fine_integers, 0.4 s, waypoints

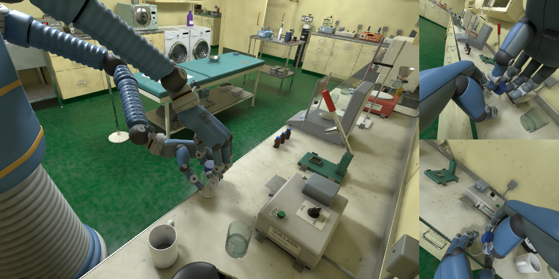R 871 -95 1026, 0 -1 -100, 79 -61 0, 37, tips 27 43 198, 37 107 200, 7 105 199, -22 101 194. L 868 -93 950, 52 -72 -47, -81 -58 0, 61, tips 26 -31 198, 37 -117 199, 7 -119 199, -22 -113 193. Camera 801 -706 1541, 8 83 -56, 100 -5 6
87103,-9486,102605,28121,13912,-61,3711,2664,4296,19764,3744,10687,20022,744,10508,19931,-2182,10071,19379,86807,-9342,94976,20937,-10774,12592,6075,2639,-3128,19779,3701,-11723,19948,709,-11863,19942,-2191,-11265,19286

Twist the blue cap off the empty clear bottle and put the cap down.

87013,-9456,102651,21552,22870,-55,2243,2743,5717,19460,3701,9640,19794,772,10161,19824,-2184,10055,19382,86855,-9239,94992,18786,-13026,11283,4552,2650,-5733,19274,3709,-10206,19668,695,-10925,19747,-2174,-11088,19269
